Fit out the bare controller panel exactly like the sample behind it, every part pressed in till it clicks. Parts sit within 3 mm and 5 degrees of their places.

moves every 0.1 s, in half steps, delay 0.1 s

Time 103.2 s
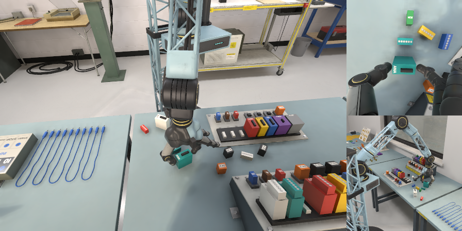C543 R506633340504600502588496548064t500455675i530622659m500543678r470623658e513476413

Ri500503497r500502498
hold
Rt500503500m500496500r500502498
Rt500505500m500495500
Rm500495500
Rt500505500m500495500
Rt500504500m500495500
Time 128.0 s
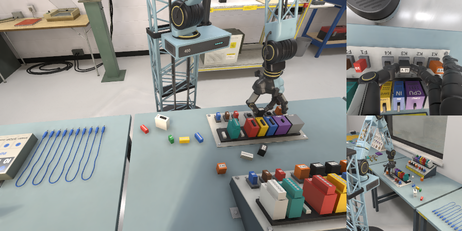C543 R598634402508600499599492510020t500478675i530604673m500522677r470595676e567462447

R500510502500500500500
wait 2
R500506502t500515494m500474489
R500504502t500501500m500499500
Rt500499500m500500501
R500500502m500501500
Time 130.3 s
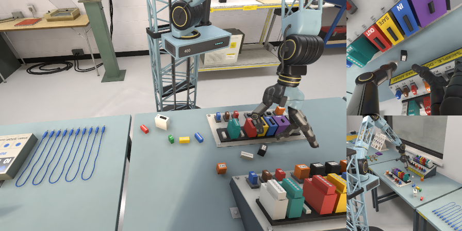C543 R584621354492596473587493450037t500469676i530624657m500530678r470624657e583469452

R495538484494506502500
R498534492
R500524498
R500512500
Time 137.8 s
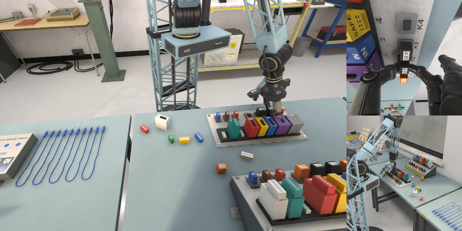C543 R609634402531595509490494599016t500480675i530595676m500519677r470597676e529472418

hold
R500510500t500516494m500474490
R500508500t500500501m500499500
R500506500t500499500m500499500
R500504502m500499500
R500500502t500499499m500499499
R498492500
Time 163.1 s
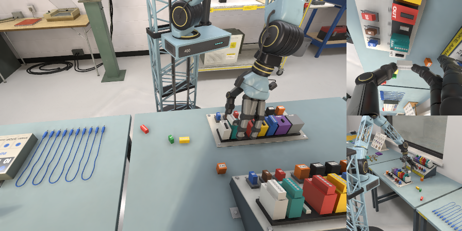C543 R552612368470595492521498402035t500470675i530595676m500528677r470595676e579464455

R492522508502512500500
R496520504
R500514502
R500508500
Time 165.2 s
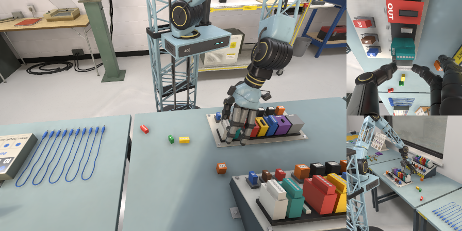C543 R551623371471596495510498401034t500470675i530595677m500528676r470595676e582469449

R500512500t500516495m500474492
R500508500t500499500m500499500
R500506500m500500501
R500504500
R498498500t500500499m500499500
R498490500t500499500m500500499
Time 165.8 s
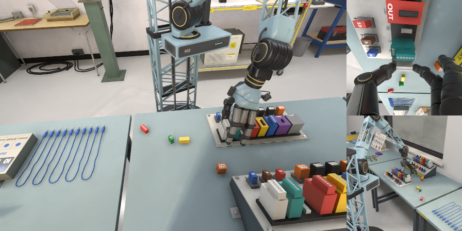C543 R551623371471596495510498401039t500468675i530595677m500531678r470595676e582470449

R498474500t500495500i500502499m500504499r500502499
R492460500t500493501i500516492m500506500r500514492
R458466498500492494500i500520488r500517491
R420484494499482488500t500497501i500520487r500516490e429464483
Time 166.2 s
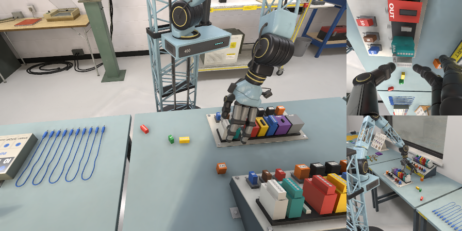C543 R550619371471596495510498401046t500464675i530600674m500534677r470599674e580467451

R393502491501478484500i500515489r500513491e422474468
R394512493501478484500i500510492r500512491e428486461
R400520495501478484500e428494453
R398522493501478484500i500503497r500505496e423496450
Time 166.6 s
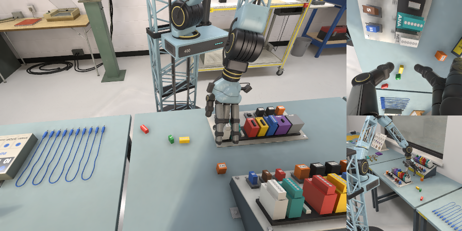C543 R533618369481598493524497403052t500461676i530621660m500537678r470619661e566462446

R398522493501478484500e419502448
R400524493501480484500i500503497e417508446
R402526493501480484500i500504496r500501499e419514446
R410524492501480486500e421516448
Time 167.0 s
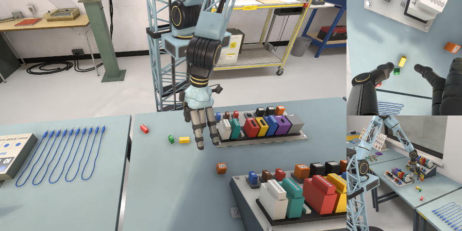C543 R513622368493599492538495407052t500461676i530621660m500537678r470624658e551462436

R424524494504482490500i500505496
R444520497502488492500
R460518498502492494500i500503497
R476516499500496496500
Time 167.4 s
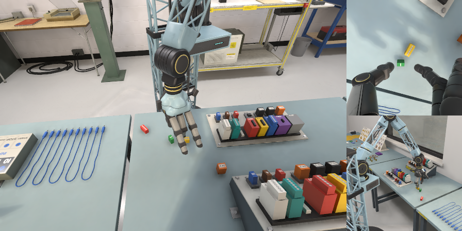C543 R497627366501600493548493413052t500461676i530624657m500537678r470624657e537465426

R490516498500498498500
R496514500
R498510500
R500506500i500499501
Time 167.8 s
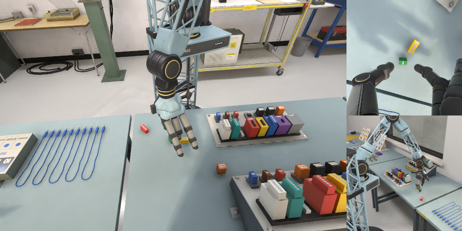C543 R494631366504600494550493414052t500461676i530625656m500537678r470625657e532467423

hold
hold
Rt500501500
R500506500t500504500m500497501
R500514500t500505500m500496501
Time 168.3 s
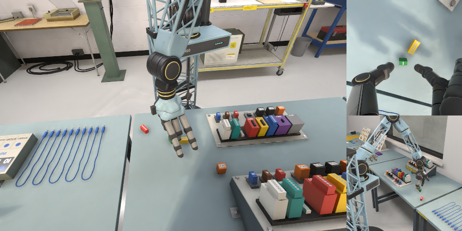C543 R494631366503600493550493414052t500461676i530624657m500537678r470625657e531467423

R500522502t500505500m500495500
R500524502500502500500t500505500m500494500
R500526502t500505500m500494500
R500524500t500508498i500498502m500488497r500498502
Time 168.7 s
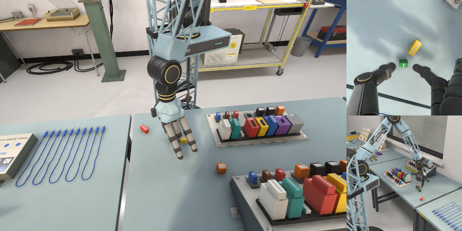C543 R494635366503600494549493413042t500467676i530624657m500532678r470625657e530469421

R498518500t500501500i500500499m500499500r500501500
R500510500t500500501i500501499m500501500
Rt500499500
R502502500
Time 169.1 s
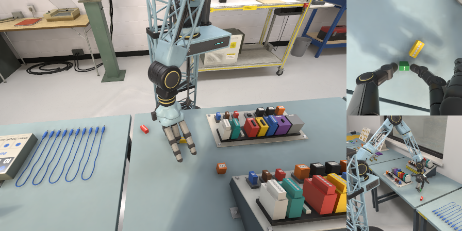C543 R493639366503600494549493413032t500471676i530624658m500526678r470625657e529471418

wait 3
Rt500502500m500497500
Rt500506500m500494500
Rt500509501m500491501
Rt500504500m500496500
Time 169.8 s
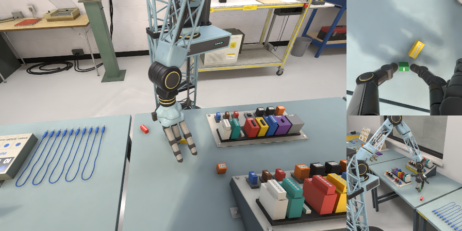C543 R494639366503600493549493413031t500472675i530625656m500526678r470624657e529471418

Rt500499500m500499500
Rt500510496i500496504m500482493r500498501
Rt500522491i500493506m500465483r500495504
Rt500531484i500493506m500455473r500492506
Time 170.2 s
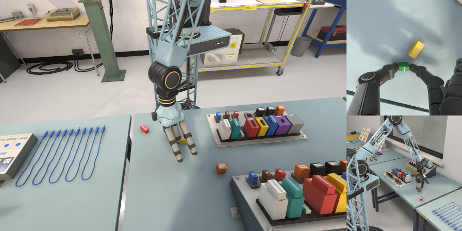C543 R494639366503600493549493413022t500475676i530625657m500520678r470623659e529471418

R500488500t500531485i500492506r500493505
R500466500t500531485i500492506m500455474r500496503
R512438501500490500500i500492506r500499501e524466541
R534414504500472500500i500492505m500455473r500501500e531450561
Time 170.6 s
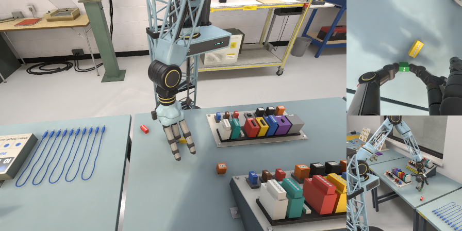C543 R494637366503600493549493413019t500477675i530615665m500519677r470608670e529470420

R562412505500454500500i500492505e533446568
R586426508500438500500i500492505
R603450509502430500500i500492504r500497502
R609466509502426500500
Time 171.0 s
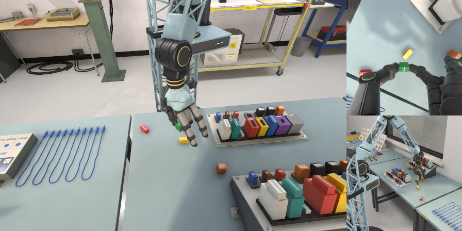C543 R505620367505600494571492430019t500477675i530605672m500519677r470608670e535459433

R609476509502426500500
R608480507500426500500i500495502
R608482507500428500500e525490525
R611482509502428500500e527494521
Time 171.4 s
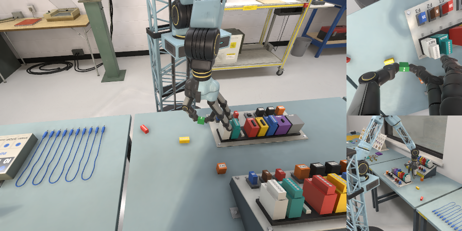C543 R526615369507600498597493475019t500477675i530598675m500519677r470605672e538455441

R611486509502426500500e525496515
R608488507500426500500e521498511
R609492509500428498500e522502507
R611494509500428498500
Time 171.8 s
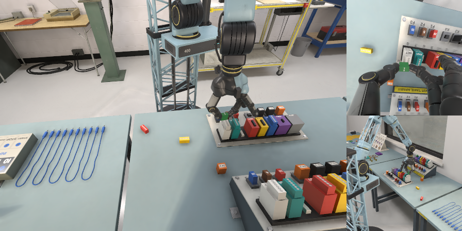C543 R548612371506600502596494526019t500477675i530595676m500519677r470605672e544454444

R609496509502428498500
R608498507502428500500
R608500507500428500500
R611502509500428498500
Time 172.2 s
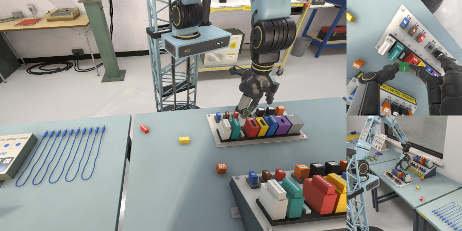C543 R570611373505600505571493570019t500477675i530595676m500519677r470605672e549455444

R611502509500428498500e536518490
R609506509500428498500e539524488
R603510509500432498500
R586512508500442498500
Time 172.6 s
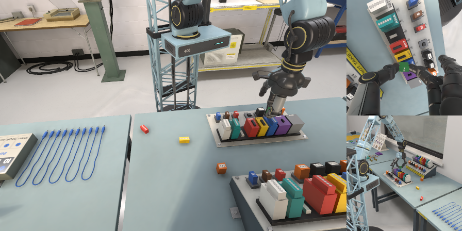C543 R593611375502600507527493596019t500477675i530595676m500519677r470605672e556459442

R564512503500456498500
R546512504500470500500
R528514503500484500500
R514512501498492498500
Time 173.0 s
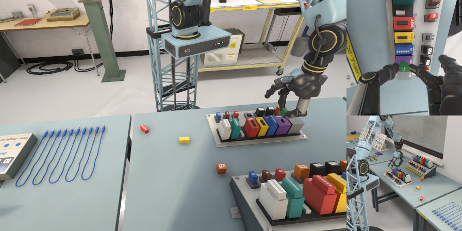C543 R607614376499600508494492600019t500477675i530595676m500519677r470605672e561464439

R502512500
R500508500
R500506500500500500500
R500506500
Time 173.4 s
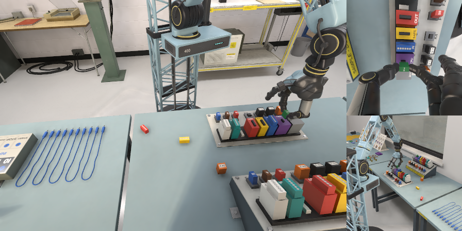C543 R609616377500600507490493599019t500477675i530595676m500519677r470605672e562465438

hold
R498502500
R500502500
hold
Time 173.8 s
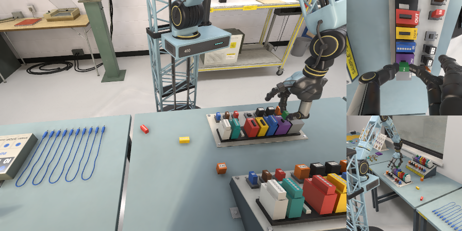C543 R609617377500600507490493599019t500477675i530595676m500519677r470605672e562465438

hold
hold
R498504500
R498508498
R500512498
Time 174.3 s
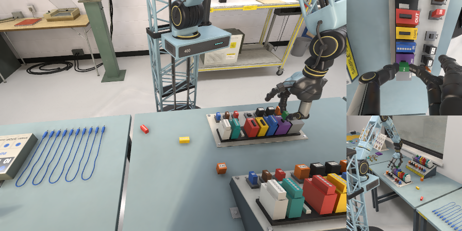C543 R609617377500600507490493599019t500477675i530595676m500519677r470605672e562466438

R500514500500498500500
R500516502
R500518500
R500520500
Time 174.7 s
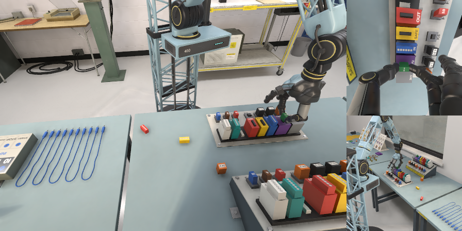C543 R609620376499600507490493599019t500477675i530595676m500519677r470605672e563467436

R500522500
R498520500
hold
hold
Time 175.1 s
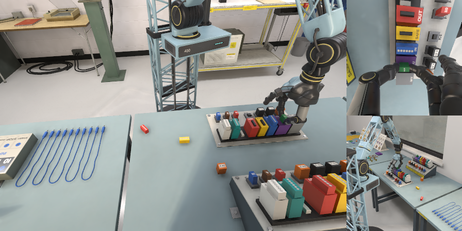C543 R609622376500600507490493599018t500478674i530595676m500520677r470605672e563468435

R500510500t500523490m500464482
R500506500t500508498m500487496
R500504500t500499500m500499500
R500504502m500499500
R500500502t500499500m500499500
R500494502m500500499
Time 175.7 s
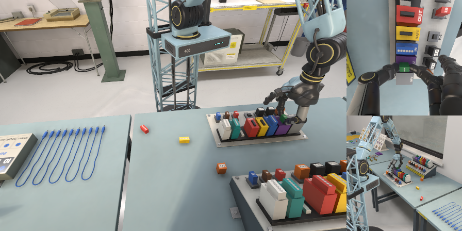C543 R609622376500600507490493599023t500476675i530595676m500522678r470605672e563468435

R498476500t500498500m500502500e501488514
R492458496t500494500i500510495m500507500r500506496
R465452478502500496500t500492500i500519489m500508500r500510493
R432460457502502492500t500495501i500520488m500505500r500514490
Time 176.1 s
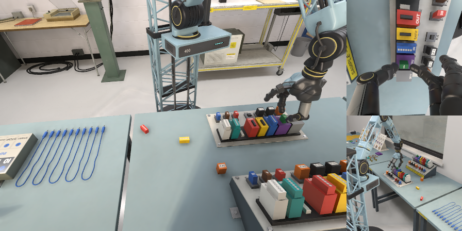C543 R608616376500600507489493599031t500472675i530600673m500526678r470608670e563466438

R403476439501502488500t500498501i500518488m500501500r500513490
R393488433501500486500
R393498431501500486500i500507494r500505495e420504460
R395504433503502486500r500503497e422512460
